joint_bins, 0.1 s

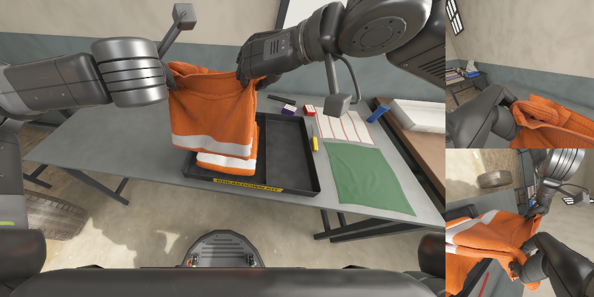R joints 109 48 -74 123 85 -61 -18, 438 -77 370, 67 -1 -75, 4 100 2, 8, tips 26 36 123, 22 60 127, 9 57 128, -12 48 119, -28 85 110. L joints 102 38 -76 131 43 -115 129, 470 132 356, 60 -21 -78, -64 -71 -30, 8, tips 8 -30 122, 22 -52 126, 2 -54 130, -13 -47 122, -28 -49 109. Torso joints 280. Base. Head 0 50. Camera 92 -4 562, 60 0 -80, 0 -100 0

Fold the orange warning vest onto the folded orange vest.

128 129 128 128 129 128 127 0 128 128 128 128 128 128 128 128 128 128 128 128 128 128 128 128 127 128 128 128 127 128 0 128 128 128 128 128 128 128 128 128 128 128 128 128 128 128 128 128 128 128 128 128
